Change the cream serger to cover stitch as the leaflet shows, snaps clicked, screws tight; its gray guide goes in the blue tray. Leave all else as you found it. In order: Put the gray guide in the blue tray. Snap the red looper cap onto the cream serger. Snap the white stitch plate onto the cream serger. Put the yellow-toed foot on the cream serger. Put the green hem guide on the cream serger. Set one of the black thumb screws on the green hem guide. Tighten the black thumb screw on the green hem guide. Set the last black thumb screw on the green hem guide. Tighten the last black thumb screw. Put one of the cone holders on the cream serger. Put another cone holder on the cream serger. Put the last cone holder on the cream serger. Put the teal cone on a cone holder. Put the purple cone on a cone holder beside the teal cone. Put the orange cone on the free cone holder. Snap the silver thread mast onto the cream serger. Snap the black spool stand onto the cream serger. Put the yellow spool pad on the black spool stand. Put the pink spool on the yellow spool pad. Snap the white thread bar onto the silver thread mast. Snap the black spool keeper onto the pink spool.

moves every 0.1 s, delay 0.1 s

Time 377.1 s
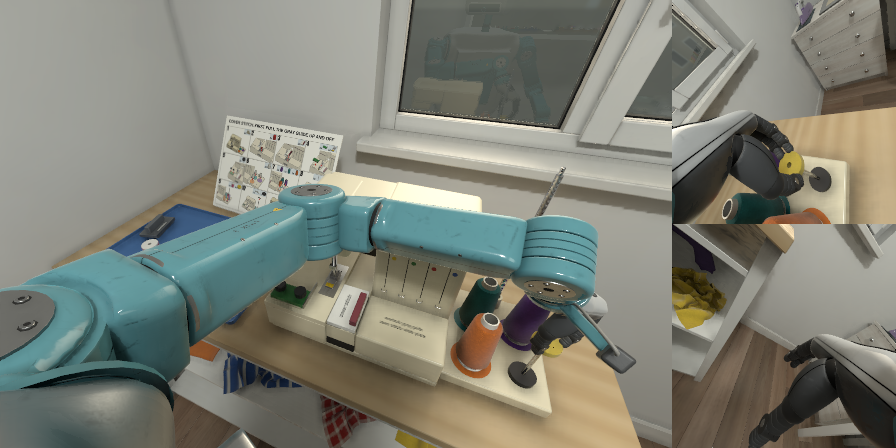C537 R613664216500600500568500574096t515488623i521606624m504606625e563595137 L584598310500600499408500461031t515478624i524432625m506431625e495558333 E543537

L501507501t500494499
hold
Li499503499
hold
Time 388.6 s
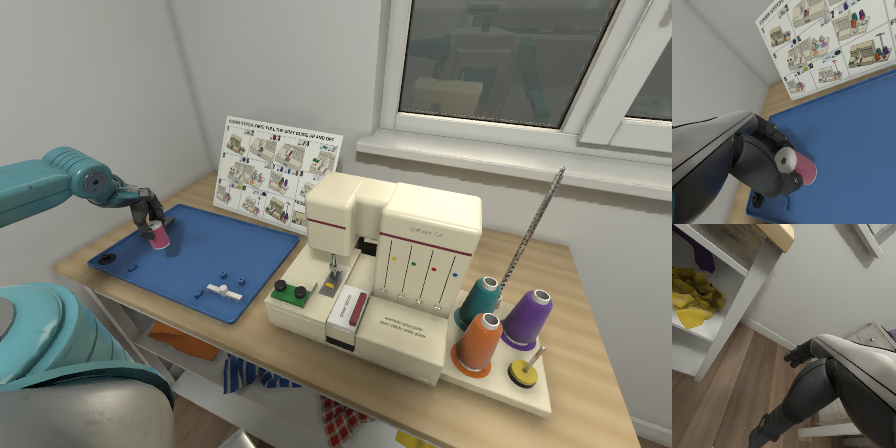C537 R613664216500600500568500574096t515488623i521606624m504606625e563595138 L398599383501600499516499401030t515476624i524432625m506432625e384542289 E543537

L537461483499517499500e499497495
L537462482498517499500
L538463482498517499500
L541467481498517499500
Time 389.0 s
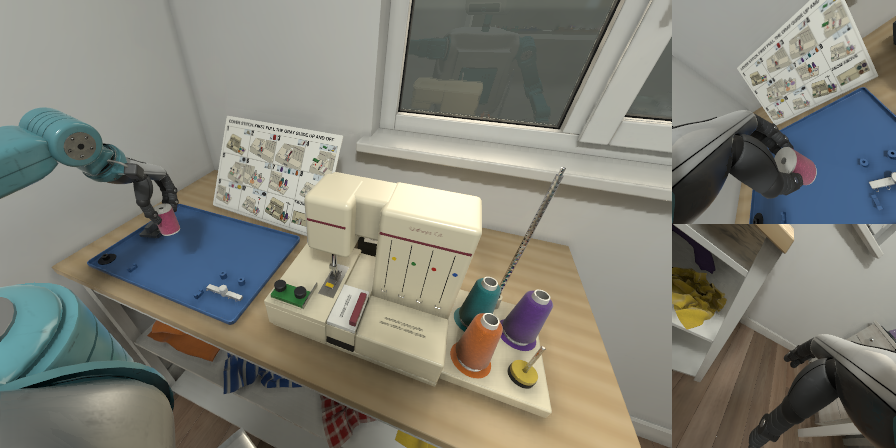C537 R613664216500600500568500574096t515488623i521606624m504606625e563595138 L415580374501600497488497401030t515476624i524432625m506432625e384540286 E543537

L544471480499517499500
L546474480499517499500e502501510
L547478479499516499500e504501515
L549481479499515500500e505499518
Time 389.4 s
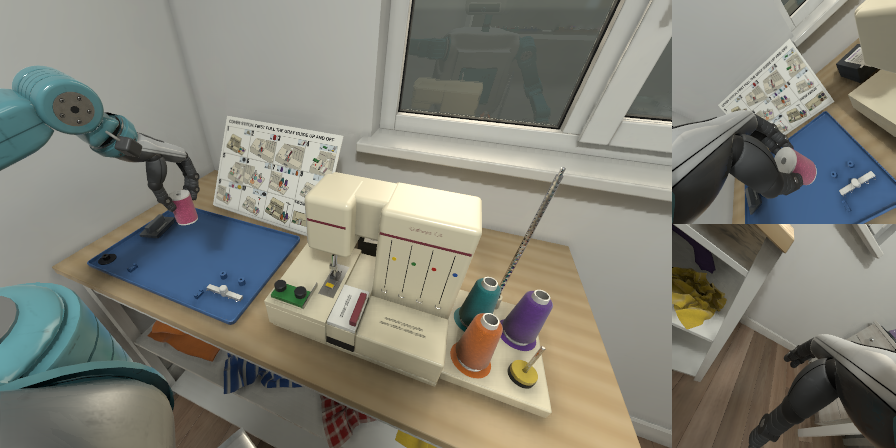C537 R613664216500600500568500574096t515488623i521606624m504606625e563595138 L434568366501600496465497407030t515476624i524432625m506432625e385540289 E543537

L550484478500515500500e507498521
L550487477500515500500e508499523
L550490477500514499500e510498525
L550493478500514499500e514497529
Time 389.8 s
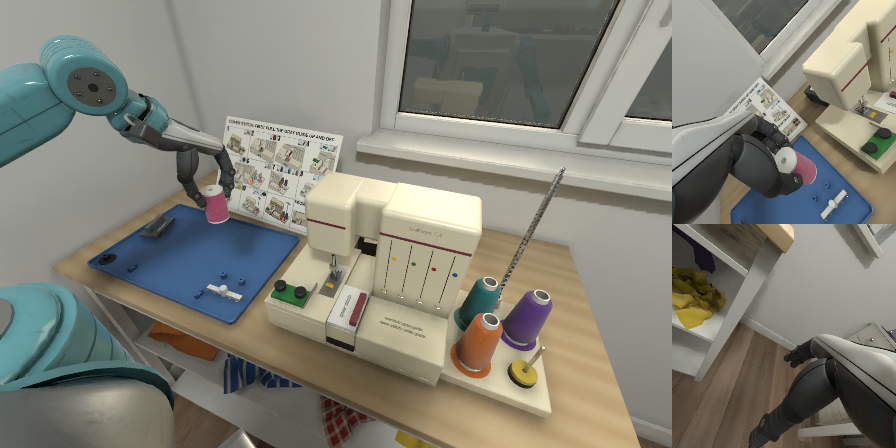C537 R613664216500600500568500574096t515488623i521606624m504606625e563595138 L452562357499600496447497415030t515476624i524432625m506432625e387539296 E543537

L551495478500514500500e515499532
L551496477500513500500
L551497477501512499500
L551500477501512499500
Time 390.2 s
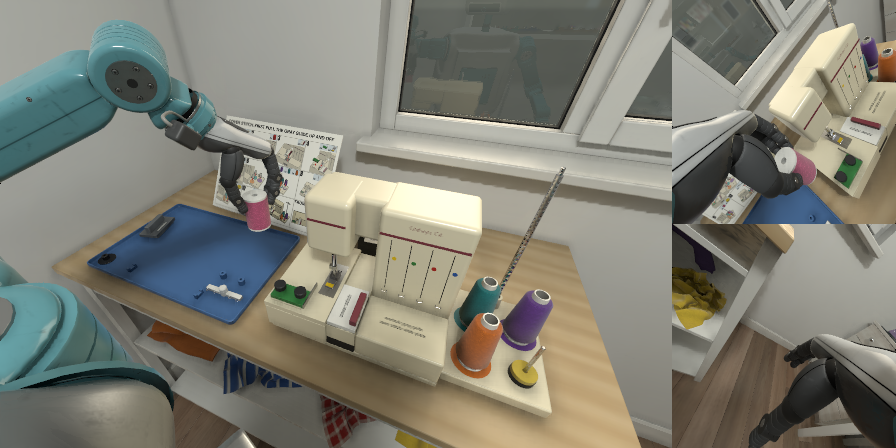C537 R613664216500600500568500574096t515488623i521606624m504606625e563595137 L476559346498600497430497429030t515476624i524432625m506432625e396538314 E543537

L551502478501512500500
L551503478501512500500
L551504478501511499500
L550505477501511499500e547500533
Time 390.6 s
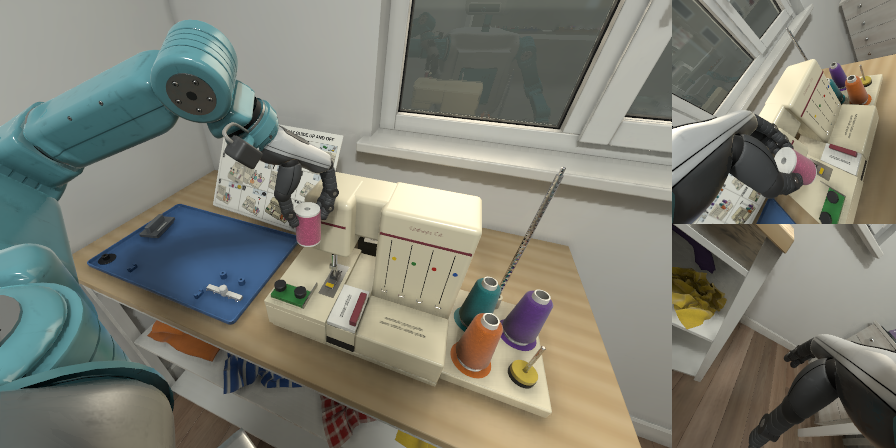C537 R613664216500600500568500574096t515488623i521606624m504606625e563595137 L495560338498600499420498440030t515476624i524432625m506432625e409538327 E543537

L550505477501511499500e550499529
L551505478501511499500e554499525
L551506478501510499500
L551507479501510499500
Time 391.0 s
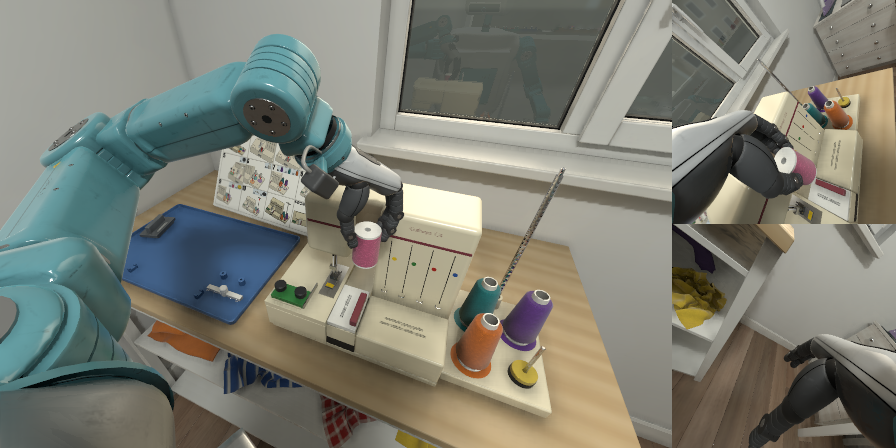C537 R613664216500600500568500574096t515488623i521606624m504606625e563595138 L520563328499600501410500456030t515476624i524432625m506432625e437538342 E543537

L550508479501509499500
L550508480501509499500
L551509480500508499500
L551511481500507499500e550502498
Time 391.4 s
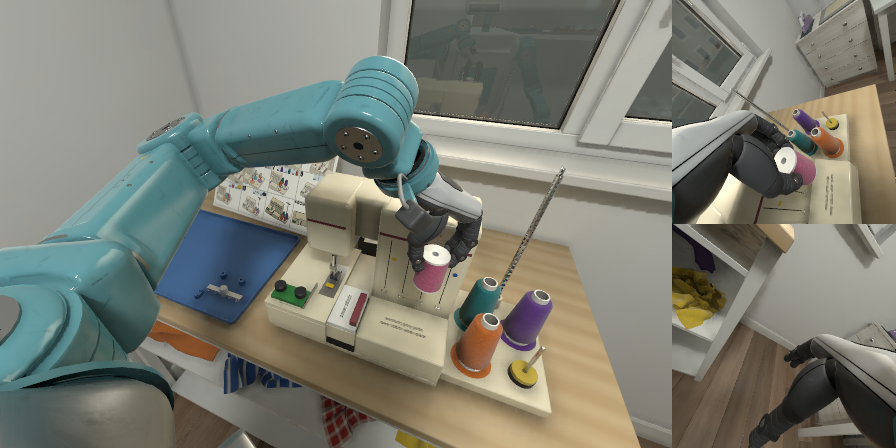C537 R613664216500600500568500574096t515488623i521606624m504606625e563596138 L542566319499600502405500468030t515476624i524432625m506432625e461540345 E543537

L551512482501506499500
L550514484501505499500
L550519488500501499500
L548525493499497499500
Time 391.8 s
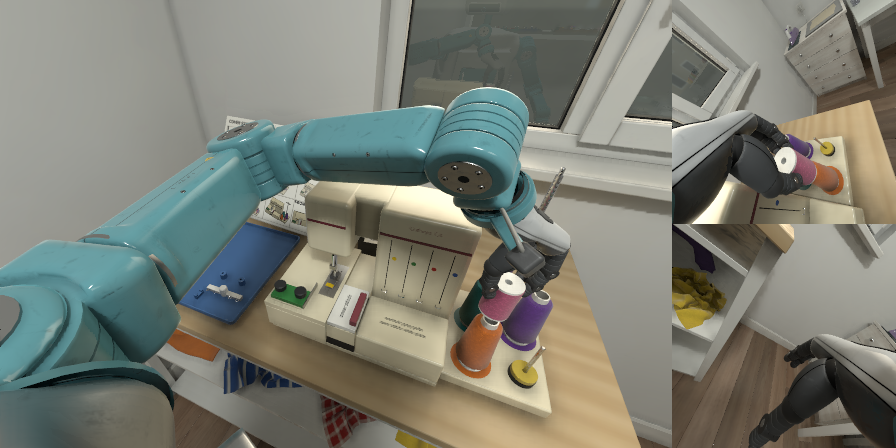C537 R613664216500600500568500574096t515488623i521606624m504606625e563595138 L563572311500600503403501476030t515476624i524432625m506432625e482542341 E543537

L544530499498492499500
L538533503498489500500
L526530504499491500500
L515525503500494499500
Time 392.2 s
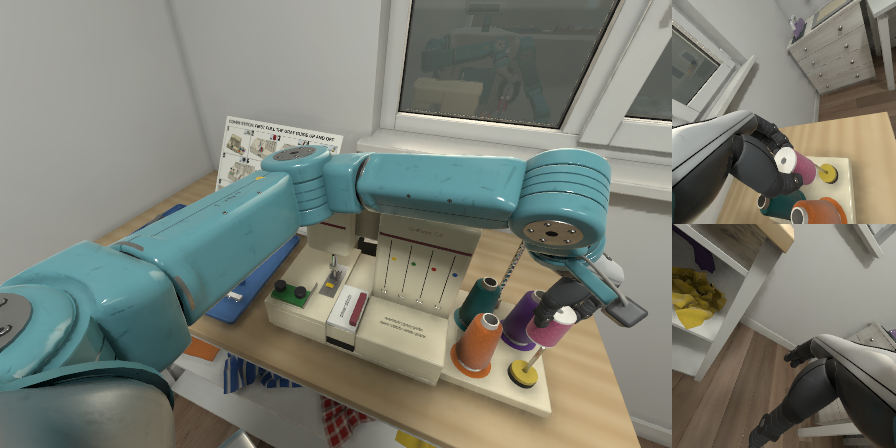C537 R613664216500600500568500574096t515488623i521606624m504606625e563595138 L581584310499600500406499465030t515476624i524432625m506432625e495548335 E543537

L506514503500497499500
hold
hold
hold
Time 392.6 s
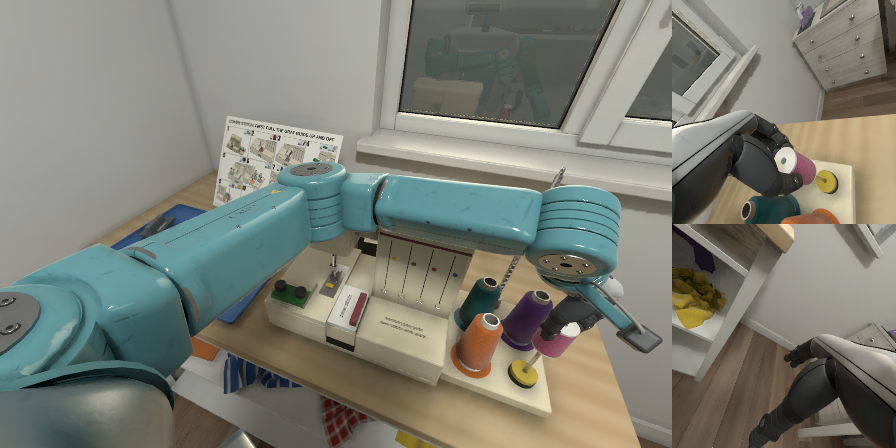C537 R613664216500600500568500574096t515488623i521606624m504606625e563595138 L584589311499600500408500462030t515476624i524432625m506432625e496550334 E543537

hold
L500505501e499499501
L500510501
L500508501
hold
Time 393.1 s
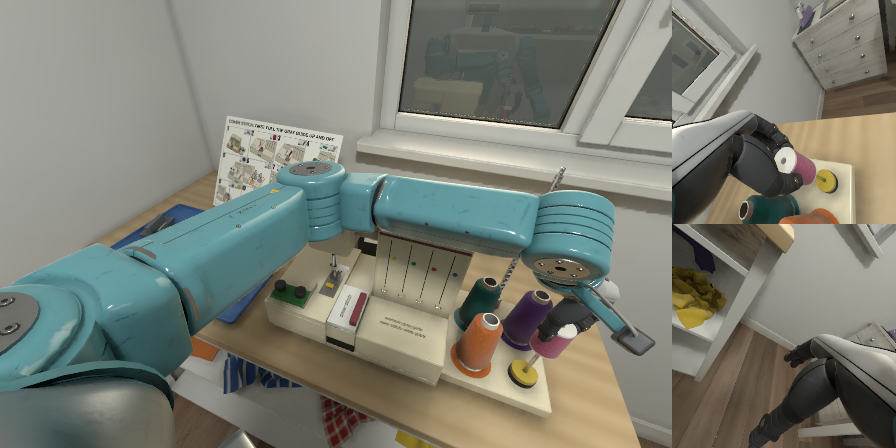C537 R613664216500600500568500574096t515488623i521606624m504606625e563595137 L584592311500600500408500462030t515476624i524432625m506432625e495551334 E543537

hold
Lt503484496
L500502500
L500511500
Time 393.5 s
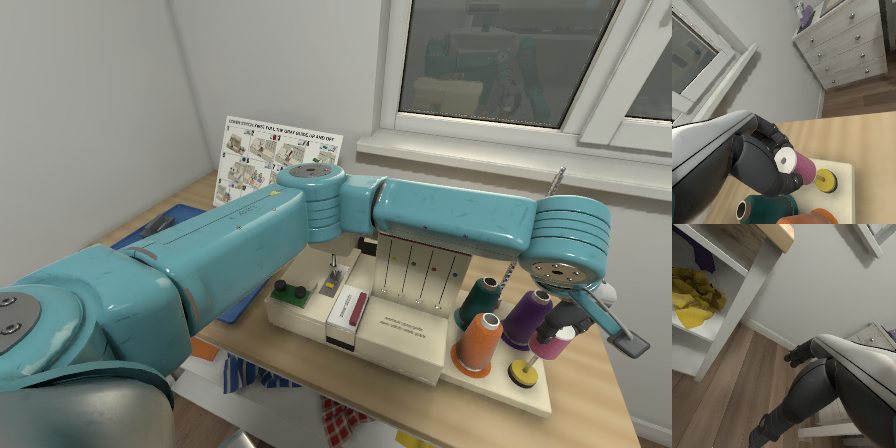C537 R613664216500600500568500574096t515488623i521606624m504606625e563595137 L584592311500600500408500462030t515476624i524432625m506432625e495551334 E543537

L500522500
L500530500
L500533500
L500529500
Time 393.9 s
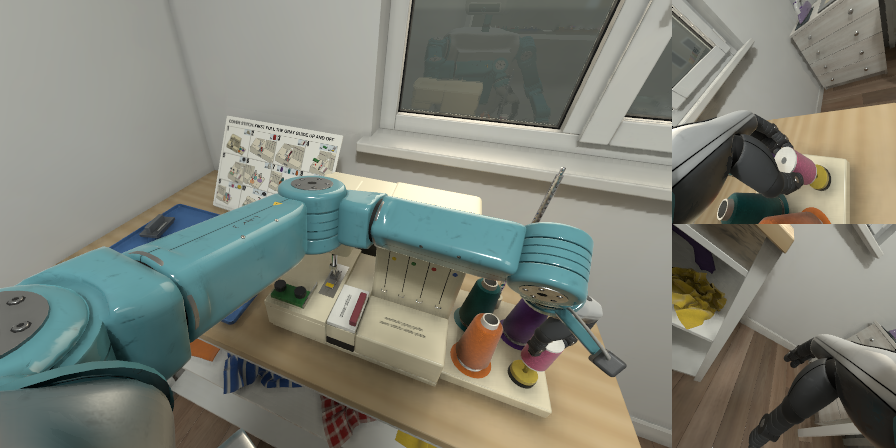C537 R613664216500600500568500574096t515488623i521606624m504606625e563595137 L584604311499600500408499462030t516476624i524432625m506432625e495557333 E543537

L500521500
L500511500
Lt501485496
hold
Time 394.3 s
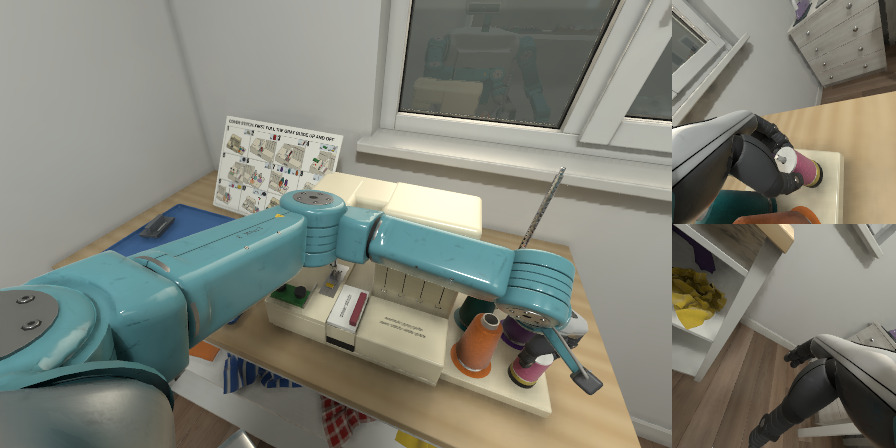C537 R613664216500600500568500574096t515488623i521606624m504606625e563595138 L584609311500600500408500462030t515477624i524432625m506432625e494561333 E543537

hold
Lt500492499i499505499m500504499
Lt501500500i500499500m500499500
Lt500501500
Lt500501500i500498500m500498500
Lt500502500i500498500m500498500
Lt500502500i500497500m500497500
Lt500508500i500491500m500491500
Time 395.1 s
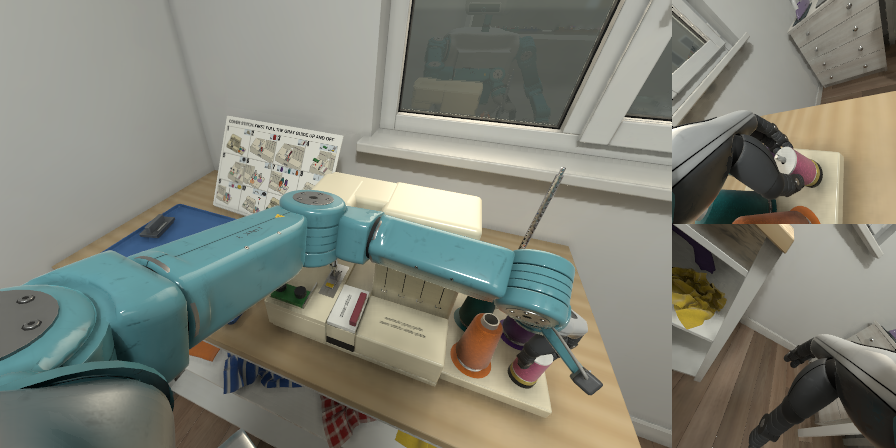C537 R613664216500600500568500574096t515488623i521606624m504606625e563595137 L584609311499600500408500462035t515479624i524429625m506430625e494561333 E543537

Li500491500m500491500
hold
Lt500502500
hold
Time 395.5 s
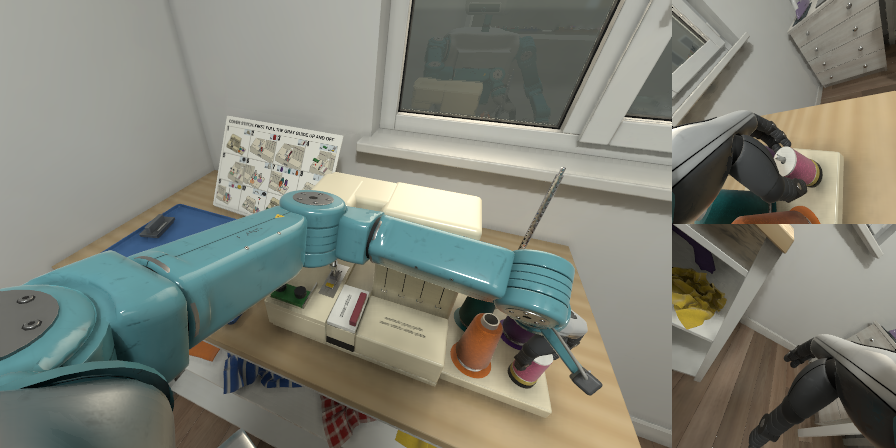C537 R613664216500600500568500574096t515488623i521606624m504606625e563595137 L584609311500600500408500462051t515486624i524420625m506420625e494561333 E543537

hold
L500492500
L500479500e502485503
L495468500500499500500t500493500i500506500m501506500
L485463501t500488500i500511500m501511500
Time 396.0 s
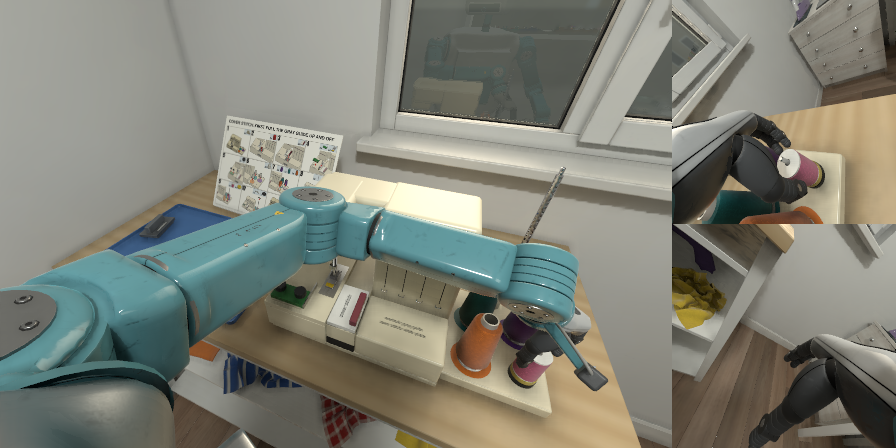C537 R613664216500600500568500574096t515488623i521606624m504606625e563595137 L583604311500600500408500461051t515486624i524420625m506420625e494556334 E543537

L475460502499499500500t500496500i500502500m500502500
L467458502498498500500i500501500m500501500
L463457502t500497500i500504500m500504500
L462457502499498500500t500497499i500504499m500504499e473477512
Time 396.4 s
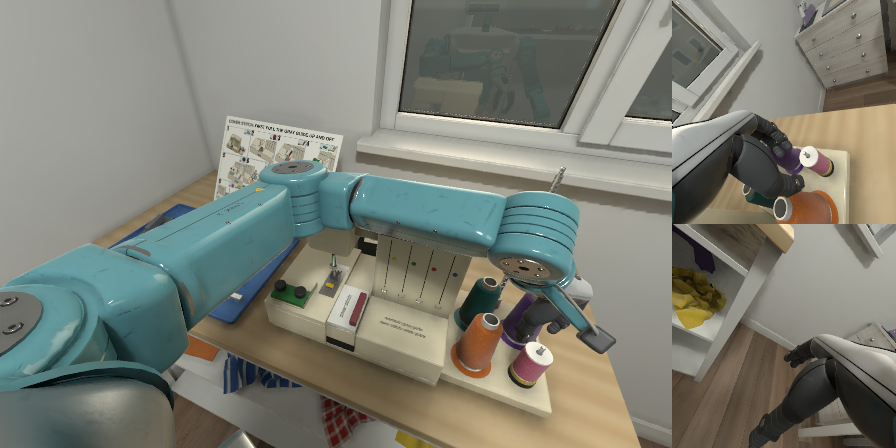C537 R613664216500600500568500574096t515488623i521606624m504606625e563595137 L572586312500600499409500459040t515480624i524425626m506426626e485548340 E543537

L460458503498498500500t500493499i499505499m500505499e470476511
L458461505498498501500t500497500i500502500m500502500
L455465507498498501500m500501500
L452470510t500501501i500500501
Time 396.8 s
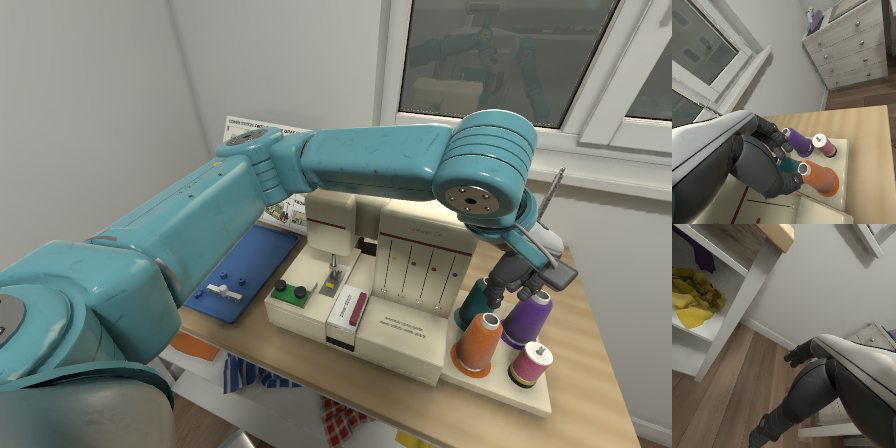C537 R613664216500600500568500574096t515488623i521606624m504606625e563595137 L555569313501600497410499457029t515475624i524431625m507431625e471540344 E543537

L449476513499499501500t500499500i500501500m500501500
L448481515499499501500t500499500
L447486516499499501500t500499500
L446491518499499501500
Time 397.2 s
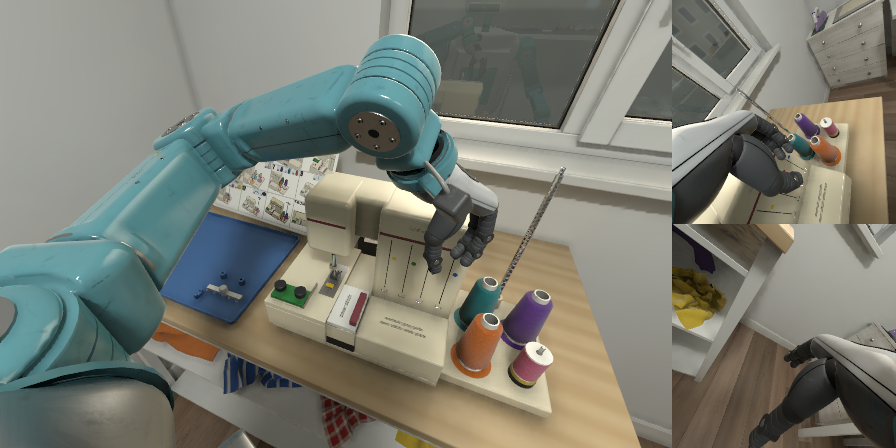C537 R613664216500600500568500574096t515488623i521606624m504606625e563595137 L533560319501600496411499455028t515474624i524432625m507432625e448537344 E543537

L446495520499499501500m500499500
L446499521499499502500
L446503521
L447506521499499501500
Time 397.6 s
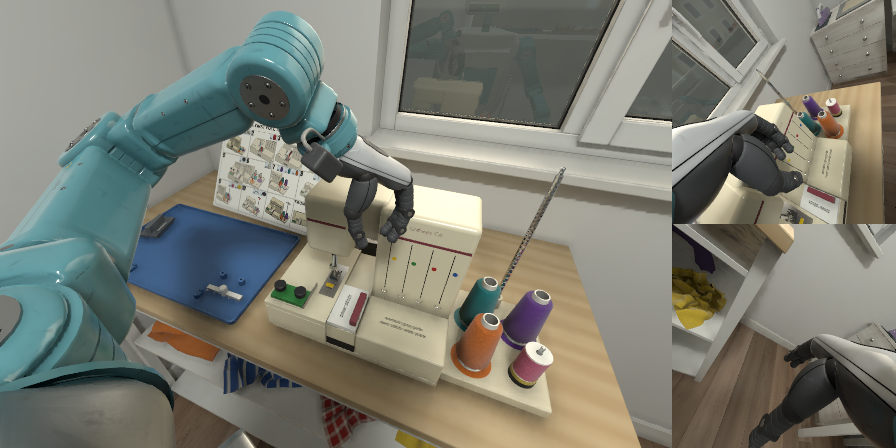C537 R613664216500600500568500574096t515488623i521606624m504606625e563595137 L511558327500600495411498454028t515474624i524432625m507431625e420538335 E543537

L448510522499498501500
L449514522499496501500
L451519522500494501500e454496449
L453523521501492501500e463496450
